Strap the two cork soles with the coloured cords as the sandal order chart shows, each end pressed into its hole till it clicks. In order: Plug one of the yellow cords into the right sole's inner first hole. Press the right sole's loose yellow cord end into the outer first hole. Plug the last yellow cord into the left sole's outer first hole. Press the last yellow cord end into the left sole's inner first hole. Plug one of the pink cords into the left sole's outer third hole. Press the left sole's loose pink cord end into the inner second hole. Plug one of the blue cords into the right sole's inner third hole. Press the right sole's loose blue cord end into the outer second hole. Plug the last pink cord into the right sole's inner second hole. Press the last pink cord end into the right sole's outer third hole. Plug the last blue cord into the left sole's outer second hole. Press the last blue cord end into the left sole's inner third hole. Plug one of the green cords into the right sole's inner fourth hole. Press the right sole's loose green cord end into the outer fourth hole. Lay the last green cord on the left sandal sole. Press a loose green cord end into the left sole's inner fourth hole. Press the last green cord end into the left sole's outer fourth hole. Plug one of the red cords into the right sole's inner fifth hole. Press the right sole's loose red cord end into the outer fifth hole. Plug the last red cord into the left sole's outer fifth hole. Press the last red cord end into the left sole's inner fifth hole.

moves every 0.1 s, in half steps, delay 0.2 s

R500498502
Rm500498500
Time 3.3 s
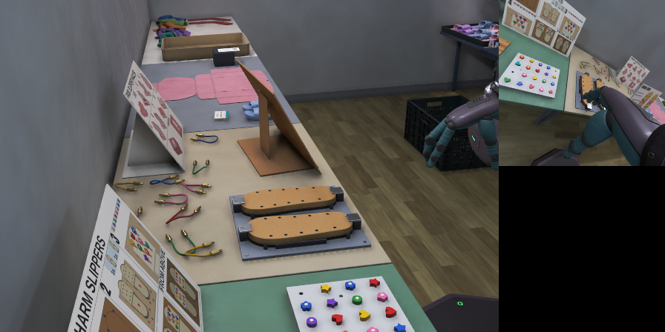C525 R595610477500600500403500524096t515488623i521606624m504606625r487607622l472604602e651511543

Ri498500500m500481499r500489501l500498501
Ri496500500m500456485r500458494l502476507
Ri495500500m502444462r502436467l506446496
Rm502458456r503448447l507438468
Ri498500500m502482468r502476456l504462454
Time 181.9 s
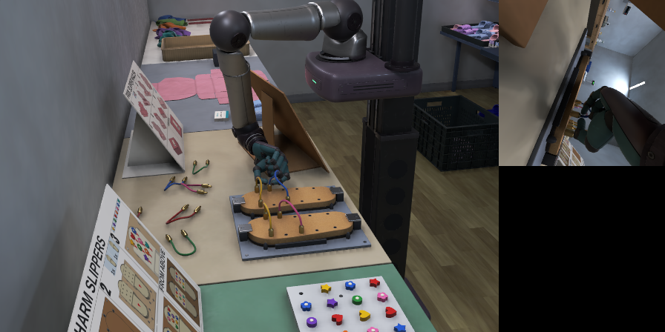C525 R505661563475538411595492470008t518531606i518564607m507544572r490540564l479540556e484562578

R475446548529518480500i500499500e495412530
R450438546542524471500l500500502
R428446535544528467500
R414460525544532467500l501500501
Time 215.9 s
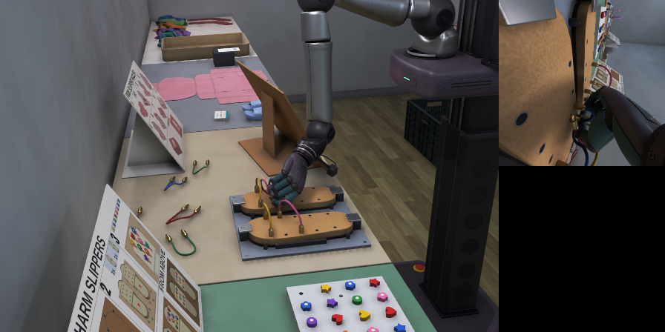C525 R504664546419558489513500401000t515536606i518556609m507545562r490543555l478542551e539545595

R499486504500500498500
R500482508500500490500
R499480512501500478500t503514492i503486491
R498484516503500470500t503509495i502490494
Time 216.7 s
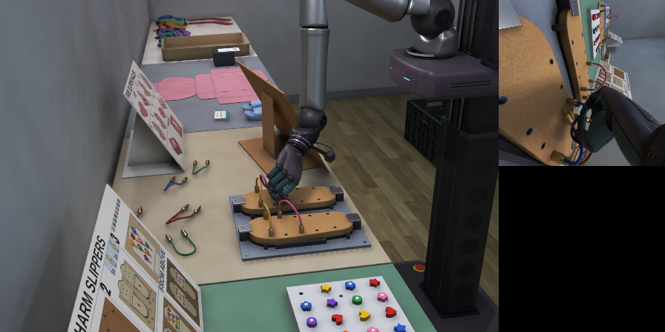C525 R504661548431572491513500401000t516535607i518556609m507545562r490543555l478542551e540537600

hold
hold
R501500496497500512500
R503502488495500521500
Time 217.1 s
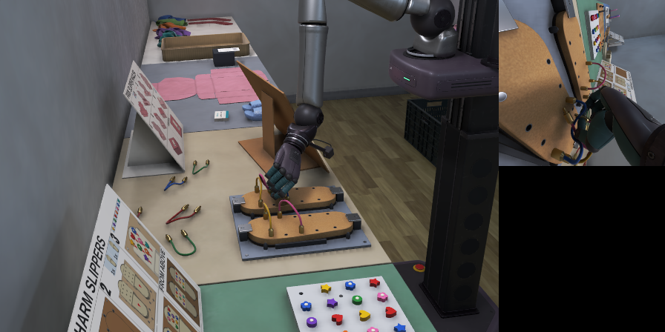C525 R504661548433574491513500401000t517535607i518556609m507545562r490543555l478542551e540536602

R504508482493500531500
R504510482492500533500
R503510488494500525500
R501508496
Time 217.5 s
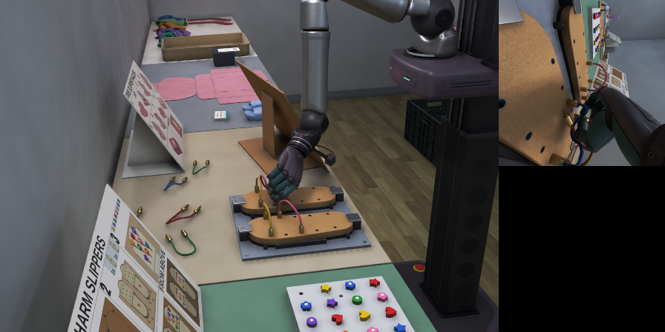C525 R504662546425565489513499401000t517535607i518555609m507545562r490543555l478542551e540539598

R502508500e496516501
R501506502
R503506503
hold
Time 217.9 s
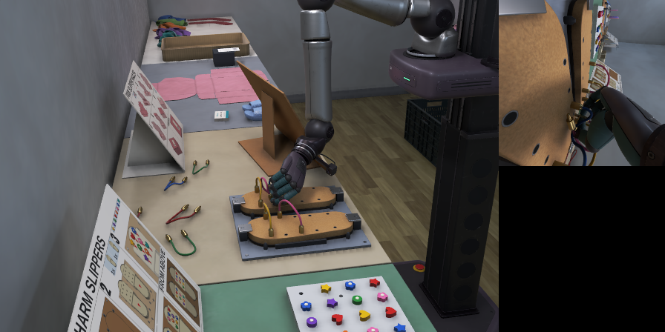C525 R504663545420558488513498401000t517535607i518555609m507545562r490543555l478542551e539545595

R503502503
R503502503t502510495
R505504503t502512494i502488493
R505506503t502510495i502490494
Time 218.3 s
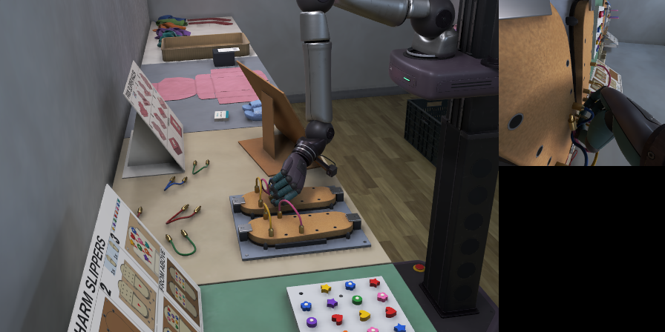C525 R504664545420558488513498401000t517535607i518556609m507545562r490543555l478542551e539545595

R503508505t502512494i501488492
R501508506t503513493i500486491
R501506506t504515492i502485490
R502506509t504517490i502483488
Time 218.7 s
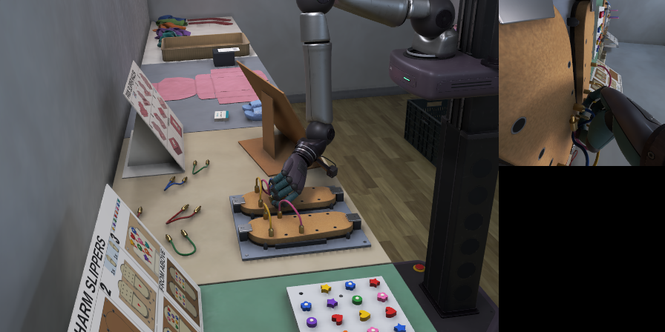C525 R504664545420558488513498401000t515536606i521556610m507545562r490543555l478542551e538546595

Rt504518489i504482487
hold
hold
hold
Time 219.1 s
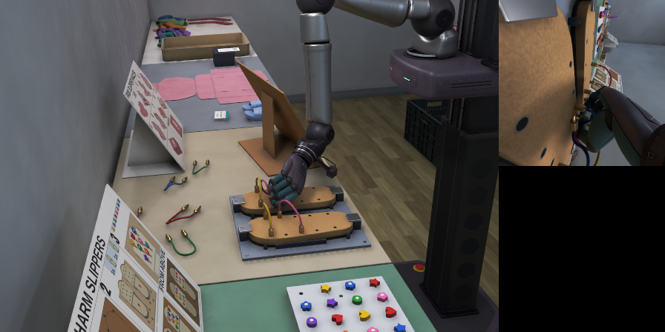C525 R504665545420558488513498401000t515536606i519556609m507545562r490543555l478542551e538546595

hold
Rt505520488i504480485
R503502505
hold
R504504507t505520487
R503506507
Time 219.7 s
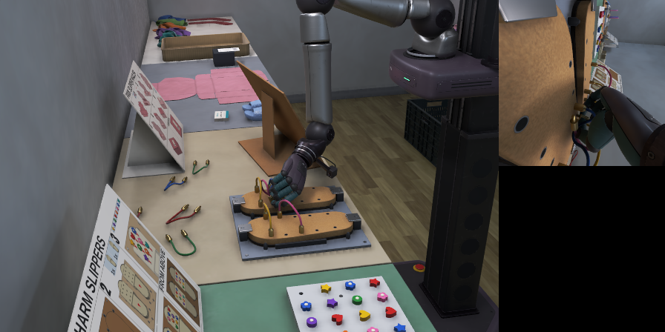C525 R504665545420558488513498401000t515536606i519556609m507545562r490543555l478542551e538546595

hold
R503508507
hold
R503506505
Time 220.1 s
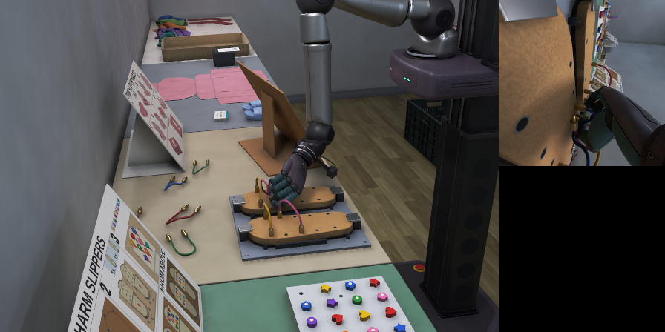C525 R504665545420558488513497401000t515536606i519556609m507545562r490543555l478542551e538546595

R501502504t505520488
Rt504515491i503485489m500499503r500499502l500499501
R501498502t503504497i500497495m499499506r500498506l501498505
R501488502t502496500i499505498m499499510r500499506l500499506
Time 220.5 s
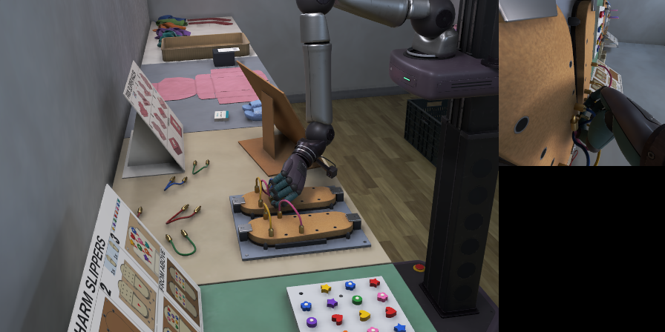C525 R504665545420558488513498401000t515536606i519556609m507545563r490543556l478542551e538546595

R502478500t503495501i500506499m500499509r500498508l501498507
R502470500t502494501i499506500
R504472501i499503500m500500502
R502478500m500500501l500500501
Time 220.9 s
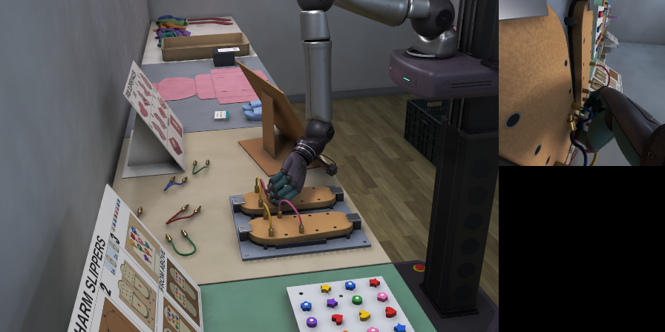C525 R504662545420559488513498401006t518532606i518562608m506543573r490540565l479539559e539543595

Rt500501500i500499500r500500501
hold
R501498502t500505500i501495500
hold
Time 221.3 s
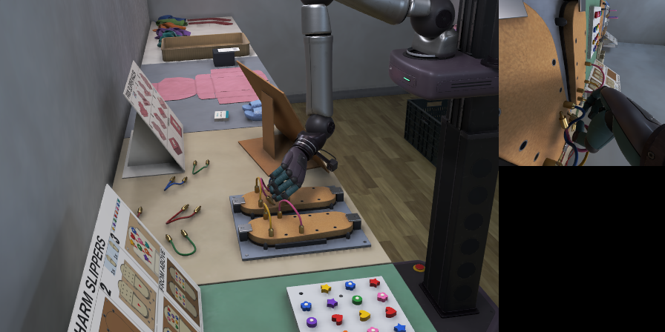C525 R504660545420559488513498401007t518531606i518563608m506543574r490540566l478539559e540541596

Ri501495500
Rt499502500i500495500
Ri500495500
Rt500502500i500495500
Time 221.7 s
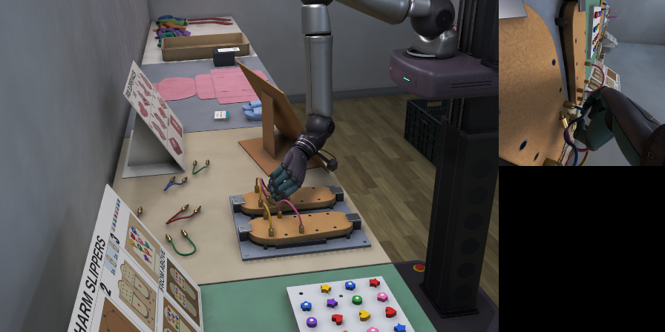C525 R504660545420559488513498401000t518535606i519557608m507543574r490540566l478539560e540541596

Rt500498500i500499500
Rt501504497i501495497m500500499r500500499l501500499
Rt500503500i500498500m499500500r500500499l501500500
R501500502r500500501
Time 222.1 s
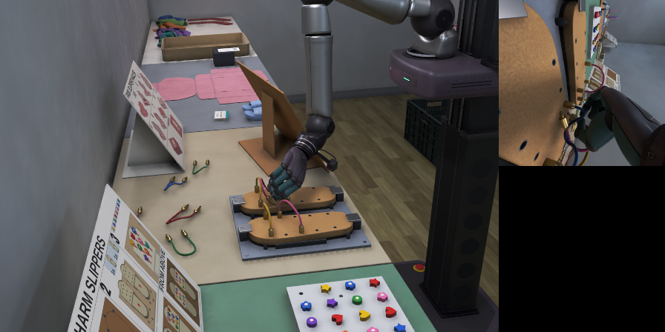C525 R504660545420559488513498401000t517536606i519553607m507543574r490540566l479539559e540541596

R500504502t500503501m500500501r500500501
Rt500504500i500499500
R501506502t500502499i500497499
R503504503t500504497i501495497m500500497r500500497l500500497
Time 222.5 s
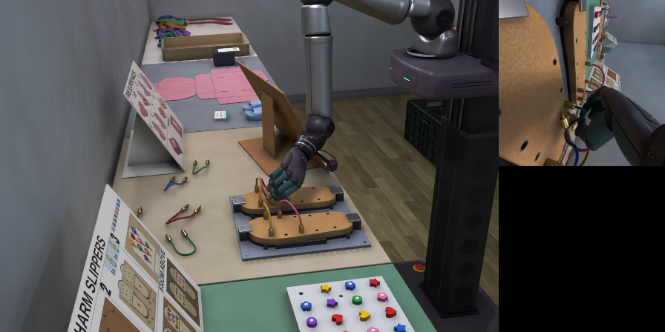C525 R504660545420559488513498401000t518539607i519552608m506543574r490540566l479539560e540541596

R503506503t501502498i501496498
R503504505m500500497r500500497
R503504505m500500497r500500497l500501498
R501504504t500502499
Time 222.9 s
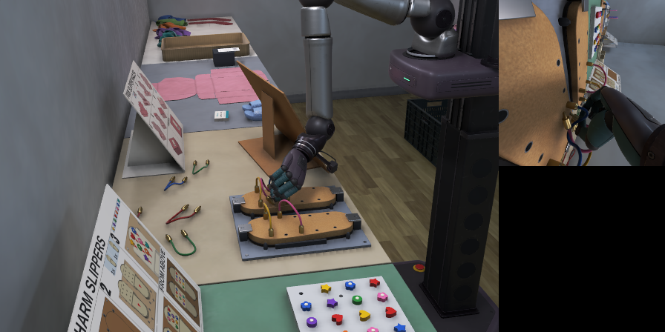C525 R504661545420559488513498401000t518540606i519551608m506543571r490540563l479539557e539542595

R501506502m500501498r500501498
hold
Rt500502499i500498499
hold
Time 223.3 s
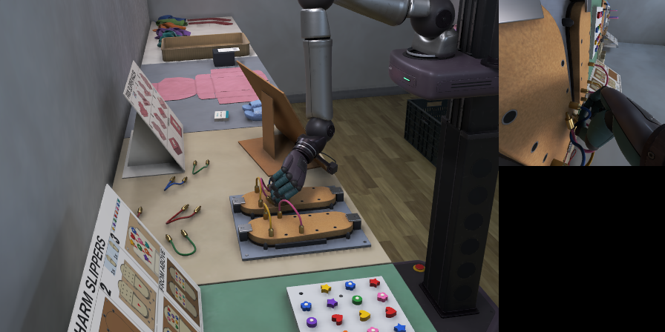C525 R504662545420559488513498401000t518539606i520551608m507544569r490541561l479540555e539544595

Ri500499499
hold
Rt500501499
hold
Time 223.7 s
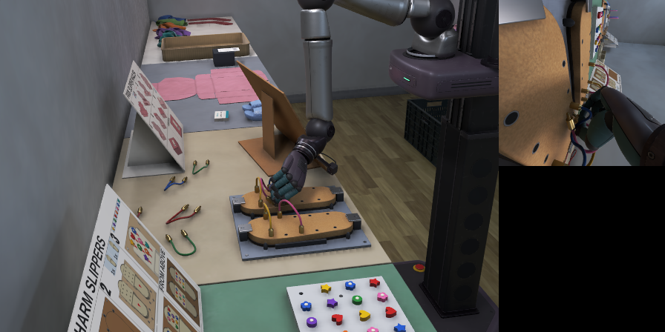C525 R504663545420559488513498401000t517539606i519551608m507544569r490541561l479540555e539544595

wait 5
Rt500502499
hold
hold
hold
Rt501498500i500503500m500500502r500500502l500500501
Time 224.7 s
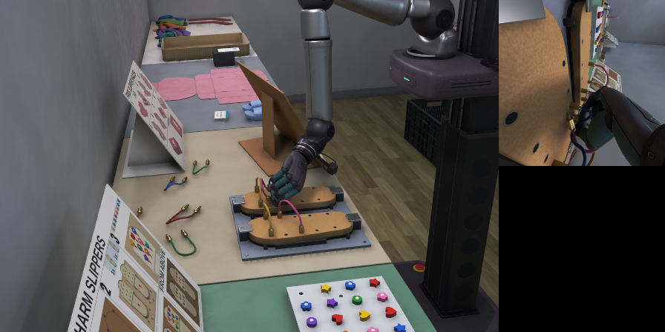C525 R504663545420559488513498401000t517539606i519551608m507544569r490541561l479540555e539544595

Rt500495501i499508500r500499504l500499503
Rt500494500i499509500m500500502r500499505l500499504
Rm500500502r500500502
Rt500498500m500500502r500500502
Rt500493502i499506500m500500502
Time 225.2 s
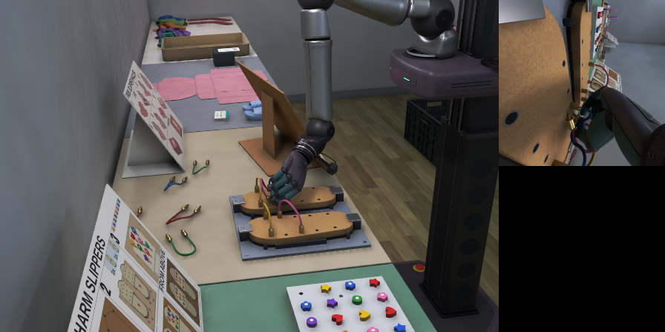C525 R504663545420559488513498401002t517535606i518559607m507544571r490540565l478539559e539544595

R503496503t500492502m500500502r500500501
R509490504t500492501
R517484506t500495499
R524472514499500496500
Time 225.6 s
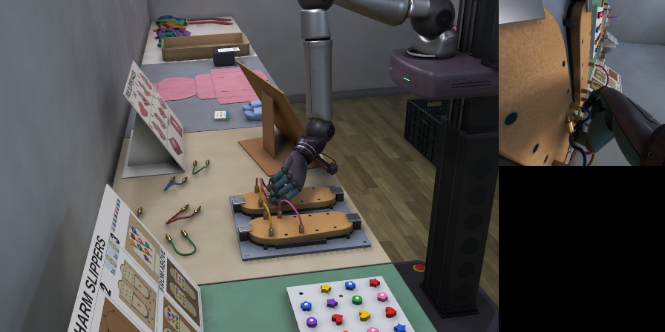C525 R505662545420559488513498401010t517529607i518564608m507544573r490540566l478539559e539543595

R524456530501500486500
R526442529505500470500
R535438508510500457500t500500501e532396540
R540448487510500455500
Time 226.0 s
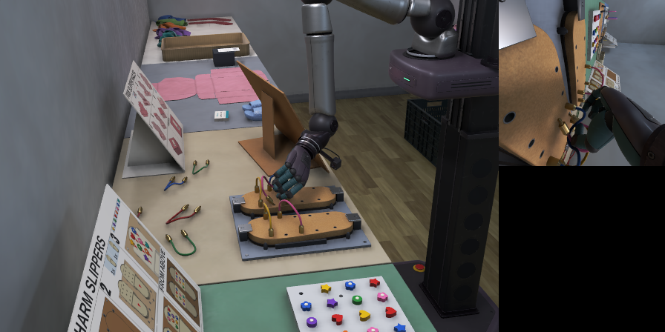C525 R508659547421561488513497401015t517525606i517566608m507544574r490540566l478539559e540539597

R530468484507500469500t500502500
R516486491t500503500
hold
hold
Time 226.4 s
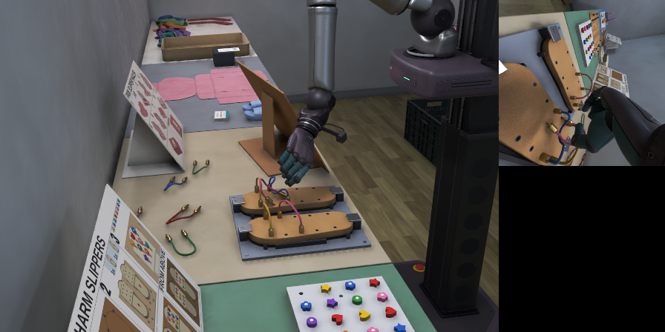C525 R514651547438578492513500401014t517526607i517566608m507544574r490540566l478539559e545523602

hold
hold
R490504498506504493500
R477510495511510488500
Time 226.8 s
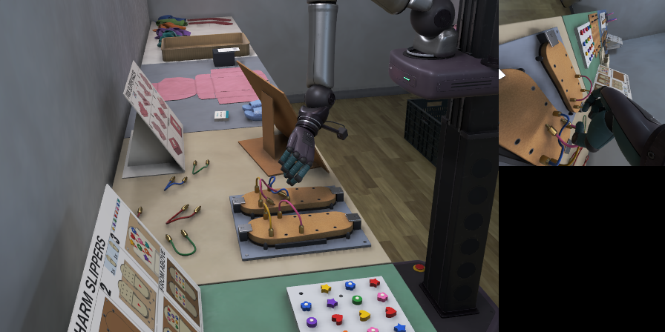C525 R514650547439579492513500401012t518528607i517566608m507544574r490540566l478539559e545523603

R467516490516516485500
R465518490516518483500
R468518488516518483500
R470516489516516483500
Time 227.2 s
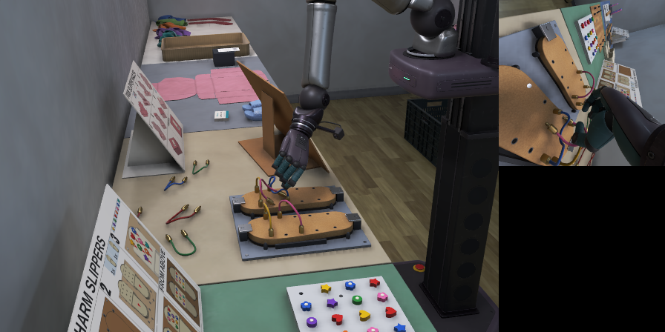C525 R510653546445583502506507400012t517528607i517566608m507544574r490540566l478539559e546523599

R479510493511510488500
hold
R498498501502502499500
hold
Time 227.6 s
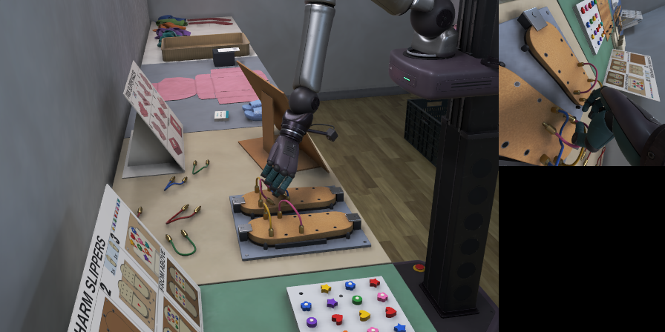C525 R506656544452587512500513401012t517528607i517566608m507544574r490540566l478539559e547524595

hold
hold
R499512504500494502500
R495526505499490504500
